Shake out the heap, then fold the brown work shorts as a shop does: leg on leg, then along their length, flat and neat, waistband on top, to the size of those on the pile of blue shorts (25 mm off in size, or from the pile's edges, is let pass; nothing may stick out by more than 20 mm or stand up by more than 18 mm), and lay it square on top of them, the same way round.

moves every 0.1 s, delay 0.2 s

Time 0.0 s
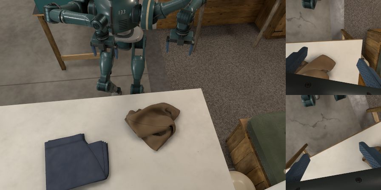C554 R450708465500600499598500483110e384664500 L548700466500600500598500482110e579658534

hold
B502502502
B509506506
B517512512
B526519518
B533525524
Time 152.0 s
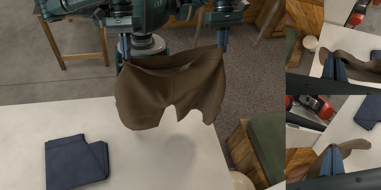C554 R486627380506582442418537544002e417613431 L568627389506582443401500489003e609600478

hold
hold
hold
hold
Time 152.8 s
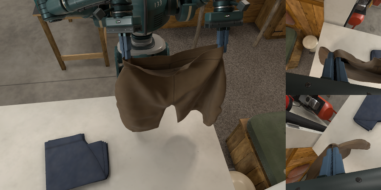C554 R486627380506582442418537544002e417613431 L568627389506582443401500489002e609600478

R496496498 L504495498
R499475484 L505475484500500499500
R503453470 L505454470
R503460474 L503461474
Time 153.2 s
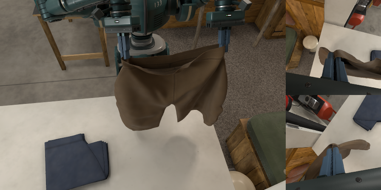C554 R485625379506582443418536544002e417613431 L569625388506582443401500489003e609601478

R501482488 L501483488
R499514506 L500513507
R497544522 L498543522e526511519
R496562529 L498561529e531516523
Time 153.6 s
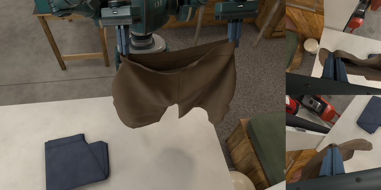C554 R486613370506582444418536544002e427607432 L570613379507582443401501489002e600597471

R496547523 L497547522
R498518509 L498517509
R501483492 L501482493
R503452477 L503452478
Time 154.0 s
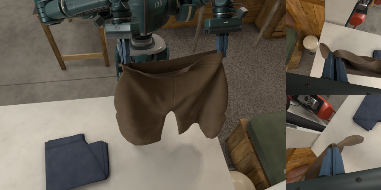C554 R485633380506582443418537544002e415616431 L569633389507582443401501489003e611603478

R504437472 L503438471
R503456481 L502457480
R501484493 L500484494
R498520509 L499519510e512503510
